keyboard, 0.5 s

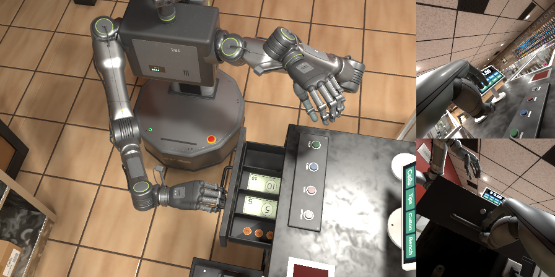R -34 1267 477, 83 56 1, 56 -82 -11, 0, tips 18 46 147, 26 63 149, 4 61 148, -15 70 144, -33 61 130. L 248 1003 596, 36 64 -68, -31 77 56, 50, tips 18 -22 148, 25 -89 149, 5 -89 149, -15 -90 145, -32 -92 130. Camera 2118, -5 88 47, 100 6 0

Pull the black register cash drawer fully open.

R> a13 w2 thumb 1 8 -6 index 0 -5 -3 middle 0 -3 -2
